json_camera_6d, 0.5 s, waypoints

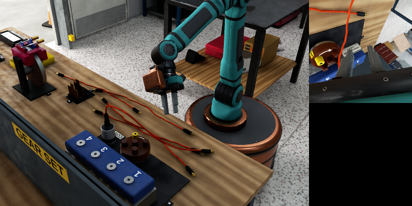R 61 28 1235, 10 98 -17, 82 -18 -54, 30. Camera 929, -1 -82 -58
{"arm": {"position": [0.061, 0.028, 1.235], "rotation": [0.562, 0.085, 0.823, 0.820, -0.183, -0.542], "gripper": 0.030}}

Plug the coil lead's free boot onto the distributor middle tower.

{"arm": {"position": [0.133, 0.065, 1.208], "rotation": [-0.331, 0.193, 0.924, 0.830, -0.407, 0.382], "gripper": 0.030}}
